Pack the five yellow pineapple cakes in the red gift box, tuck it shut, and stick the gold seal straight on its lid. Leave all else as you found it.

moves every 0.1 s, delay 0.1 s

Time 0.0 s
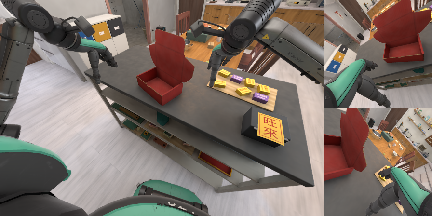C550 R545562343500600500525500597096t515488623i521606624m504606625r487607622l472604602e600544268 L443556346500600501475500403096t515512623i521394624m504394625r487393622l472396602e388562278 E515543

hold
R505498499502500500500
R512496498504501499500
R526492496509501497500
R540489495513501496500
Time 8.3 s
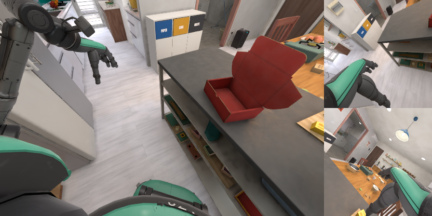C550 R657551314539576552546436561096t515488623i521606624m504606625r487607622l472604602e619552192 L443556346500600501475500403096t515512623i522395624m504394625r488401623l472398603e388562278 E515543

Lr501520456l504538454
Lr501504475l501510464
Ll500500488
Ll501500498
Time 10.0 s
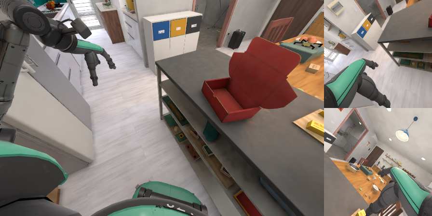C549 R654551320536576553543436563096t515488623i523606624m506606625r490540566l479538561e620552196 L438557344500600501479500402096t515512623i523394624m506394625r490460566l478461560e386562273 E512542

E380446
E383447
E405457
E440473
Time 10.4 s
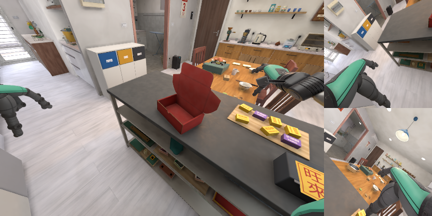C538 R601555375511576564513436575096t515488623i523606624m506606625r490540566l478539560e623556249 L396561305500600500522500402096t515512623i523394624m506394625r490460566l478461560e378566219 E487530

hold
hold
hold
hold
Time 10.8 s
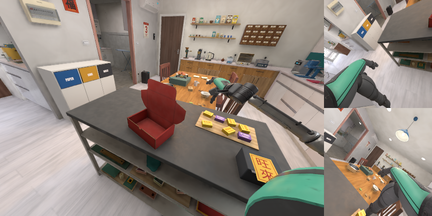C532 R570557392498576564497436576096t515488623i523606624m506606625r490540566l478539560e616559273 L382563282499600500541500409096t515512623i523394624m506394625r490460566l478461560e382568194 E475525

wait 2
R503502498499503501500t500503501i501494501m500497500
R506506496497506502500t500509501i501488501m500491500
R510512493494510504500t500512501i500491501m500488500
R513516491492514505500t500506500i500495500m500489500
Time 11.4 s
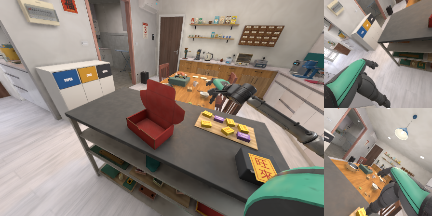C532 R570558391499578563501437578095t515491624i524599625m506603625r490540566l478539560e616559273 L382563282499600500542500409096t515512623i523394624m506394625r490460566l478461560e383568194 E475525

R516518490491516505500t500504500i500497500m500495500
R517518489491517505500t500505501i500497500
R517518489491517505500t500518501i499492501m500493500r500501498l501500498
R516519489491517505500t500504500i500499500m500498500r500501500l501500500
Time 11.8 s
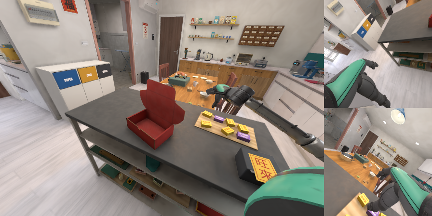C532 R577566387505585553522447582078t515500625i524593626m506593625r490540566l478539560e616561273 L382563282499600500542500409096t515512623i523394624m506394625r490460566l478461560e383568194 E475525

R516519490491517505500t500511500i500494500m500493500r500500498l500500498
R517519490491517506500t500492499i500503499m500503500r500500501l500500501
R517519490490517506500e501491505
R517518490490517505500
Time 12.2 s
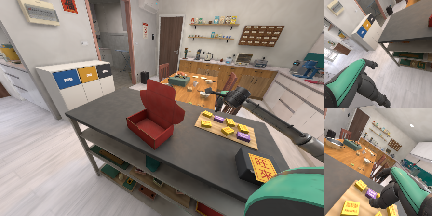C532 R583574382509591541545460580063t515510625i524588626m506588625r490540565l479539558e615560274 L382563282499600500542500409096t515512623i523394624m506394625r490460566l478461560e383568194 E475525

R517518490490517505500
R517519489491517505500
R518519490491517506500
R518519490491517506500
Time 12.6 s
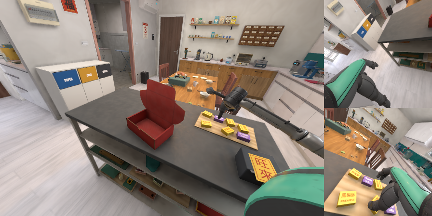C532 R590582377509596526566475571074t515502624i523591625m506592625r490540566l479539560e615557276 L382563282499600500542500409096t515512623i523394624m506394625r490460566l478461560e383568194 E475525

R518518490491517505500
R517518489491517505500
R517518490491517505500
R517518490491516505500
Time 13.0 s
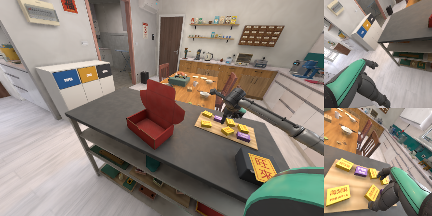C532 R598590373506599512583489555075t515502624i523591625m506592625r490540566l479539560e615555278 L382563282499600500542501409096t515512623i523394624m506394625r490460566l478461560e383568194 E475525

R514514493493512504500e500489505
R509510495495508503500
R504504497497504501500
hold
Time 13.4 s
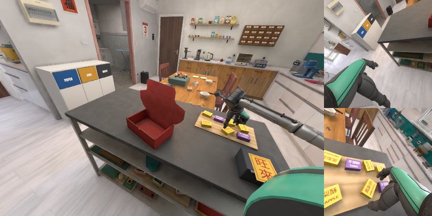C532 R603596369500600501592499540075t515502624i523591625m506592625r490540566l479539560e615551280 L382563282499600500542500409096t515512623i523394624m506394625r490460566l478461560e383568194 E475525

R500499500500500500500
hold
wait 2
R502505502
R503511506
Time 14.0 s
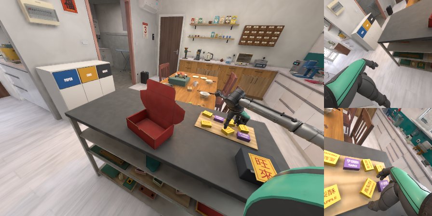C532 R603597369500600500592500539075t515502624i523591625m506592625r490540566l479539560e615550281 L382563282499600500542500409096t515512623i523394624m506394625r490460566l478461560e383568194 E475525

R504516508
R504517508500501500500
R503517505
R501516503
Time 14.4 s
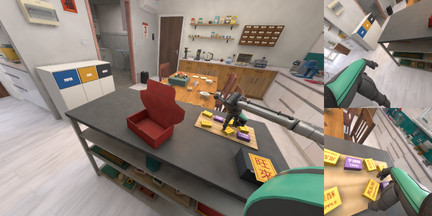C532 R605603372500600499592500538075t515502624i523591625m506592625r490540566l479539560e614546283 L382563282499600500542501409096t515512623i523394624m506394625r490460566l478461560e383568194 E475525

R500514500
R500509500
R500505500
hold
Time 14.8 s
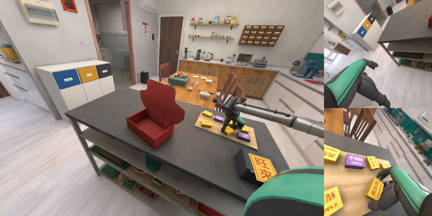C532 R605608372500600500593500538075t515502624i523591625m506592625r490540566l479539560e613540285 L382563282499600500542500409096t515512623i523394624m506394625r490460566l478461560e383568194 E475525

hold
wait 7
Rt500506500i500493500m500494500
Rt500512500i500488500m500489500
Rt500513500i500487500m500488500
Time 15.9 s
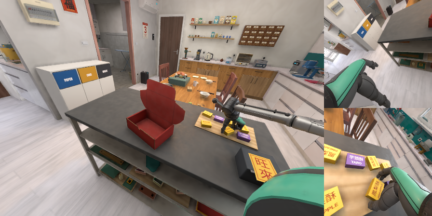C532 R605609372500600500593500538074t515502624i523591625m506592625r490540566l479539560e613539285 L382563282499600500542500409096t515512623i523394624m506394625r490460566l478461560e383568194 E475525

Rt500502500i500499500m500499500
Rt500504500i500499500m500501500r500500499l500500499
Rt500509499i500497500m500499499r500500497l501500497
R500498500t500510499m500496499
R500494500t501511499i500492500m500493499r500500497
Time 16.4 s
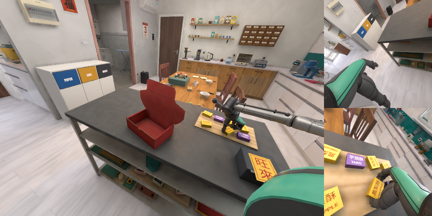C532 R605609372500600500593500538057t515511624i524583625m506584625r490540565l479539558e613539285 L382563282499600500542500409096t515512623i523394624m506394625r490460566l478461560e383568194 E475525

R500488500t501511499i499491499r500500497l501500498
R500482499m500493499l500500498e503515494
R500480499r500500497l500500498e502512495
R500484499t501512499m500495499r500500497l500500498e501507497
